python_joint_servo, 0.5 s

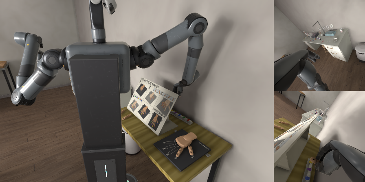R joints 25 131 -98 126 54 24 24, 270 -518 211, 0 1 -100, 96 28 1, 8, tips 16 35 123, 25 59 124, 6 61 124, -14 42 56. L joints -6 42 46 140 63 -110 9, 373 450 441, 0 0 -100, -100 0 0, 96, tips 17 13 122, 29 -106 123, 6 -107 125, -18 -107 121. Torso joints 809. Base. Camera -716 -105 716, 91 -9 -42, -10 -99 0
right.servo_j([0.433, 2.285, -1.718, 2.197, 0.939, 0.412, 0.418])
right.gripper.move(0.008)
right.move_thumb(0.016, 0.035, 0.123)
right.move_index(0.025, 0.059, 0.124)
right.move_middle(0.006, 0.061, 0.124)
right.move_ring(-0.014, 0.042, 0.056)
left.servo_j([-0.100, 0.733, 0.798, 2.438, 1.099, -1.918, 0.162])
left.gripper.move(0.096)
left.move_thumb(0.017, 0.013, 0.122)
left.move_index(0.029, -0.106, 0.123)
left.move_middle(0.006, -0.107, 0.125)
left.move_ring(-0.018, -0.107, 0.121)
torso.move(0.809)
base.move(0.000, 0.000, 0.000)

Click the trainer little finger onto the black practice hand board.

right.servo_j([0.440, 2.277, -2.043, 2.252, 1.165, 0.592, 0.015])
right.gripper.move(0.000)
right.move_thumb(0.021, 0.064, 0.110)
right.move_index(0.024, 0.043, 0.118)
right.move_middle(0.006, 0.047, 0.118)
right.move_ring(-0.013, 0.042, 0.056)
